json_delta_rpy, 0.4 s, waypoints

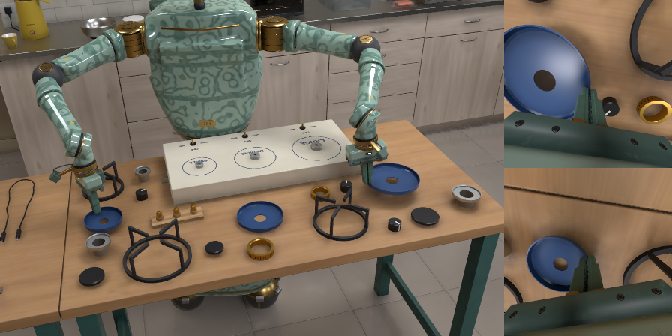R 532 -310 25, 9 7 -99, -81 -57 -11, 3. L 463 504 55, -2 11 -99, 15 -98 -11, 2. Base. Camera 1799 192 947, -85 -2 -53, 0 100 -4

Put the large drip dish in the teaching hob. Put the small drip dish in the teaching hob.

{"right": {"position": {"x": -18.2, "y": 31.8, "z": 70.5}, "rotation": {"roll": 0.0, "pitch": -0.1, "yaw": 6.3}, "grip": 0.00}, "left": {"position": {"x": -47.3, "y": -45.9, "z": 64.8}, "rotation": {"roll": 0.1, "pitch": 0.2, "yaw": 16.4}, "grip": 0.00}, "base": {"forward": 0.2, "left": -0.1, "turn_left": -0.1}}
